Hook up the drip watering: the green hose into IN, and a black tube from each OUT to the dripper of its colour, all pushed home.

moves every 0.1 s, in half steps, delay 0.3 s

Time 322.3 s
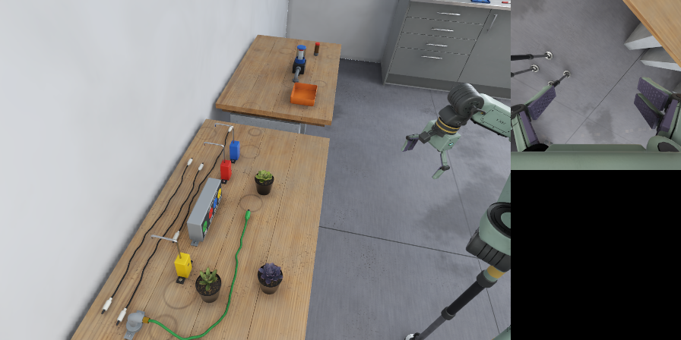C542 R637677456487599505459490591120e725660454

hold
B502499501
B508496504
B517492507
B526489511
B535485514
B542482518
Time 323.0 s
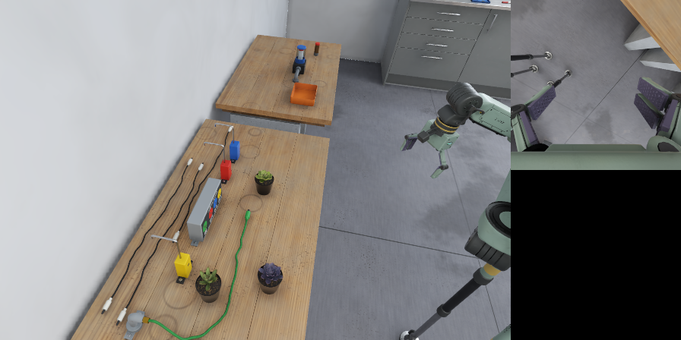C542 R635677458487599505458490590120e722660457

B549479521
B554477523
B559474525
B561474526
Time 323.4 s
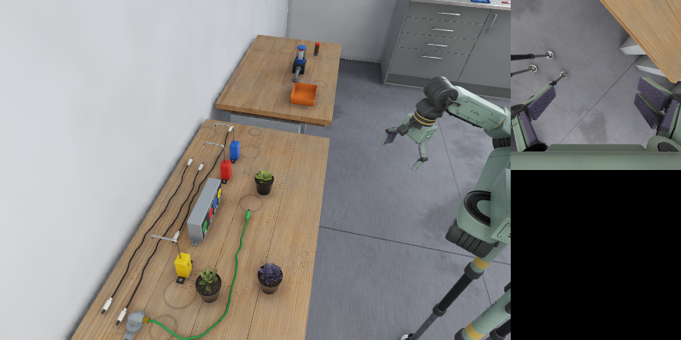C542 R619677468486599504454490588120e706660472

B565472527
B565473527
B565472528
B563473527
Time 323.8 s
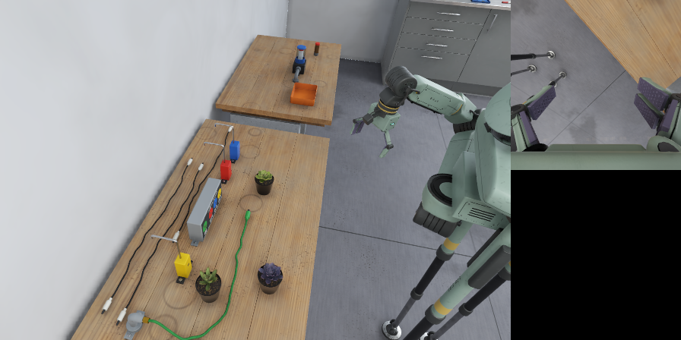C542 R593677483486599503447490584120e680660493

B560475526
B558476525
B553477522
B547480519
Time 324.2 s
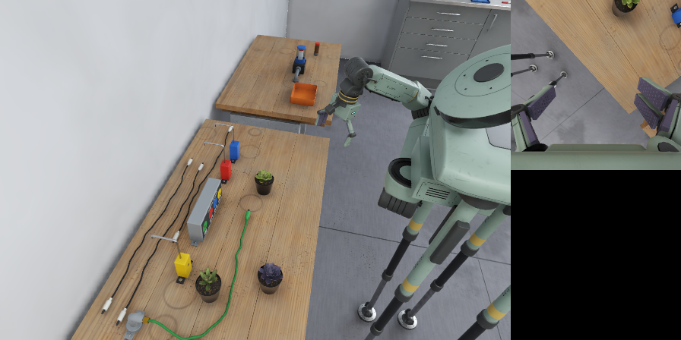C542 R562677497486599502440490579120e651660513

B540483517
B533486515
B524489511
B515493506
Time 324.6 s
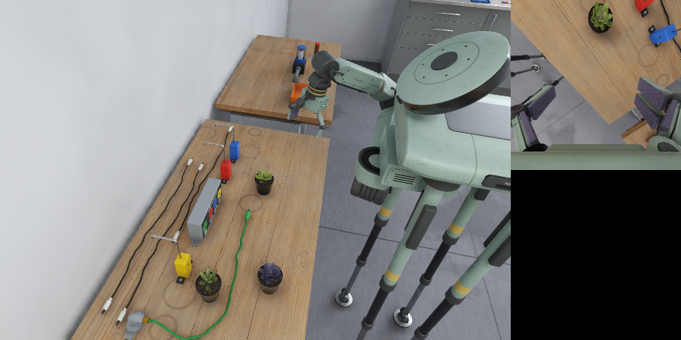C542 R544677504486599501436490576120e629660526

B507496503
hold
hold
hold
